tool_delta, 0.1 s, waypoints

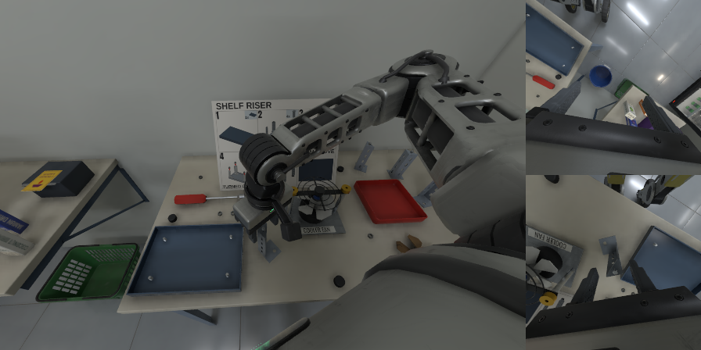R 2 376 195, 0 100 0, -75 0 -66, 55. L -458 187 63, 0 100 0, -90 0 -44, 110. Base. Head -26 46. Camera 497, 0 72 70, 100 0 0

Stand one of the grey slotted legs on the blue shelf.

R499500511500500500500 L500500500501500500500 B500500500 E499499
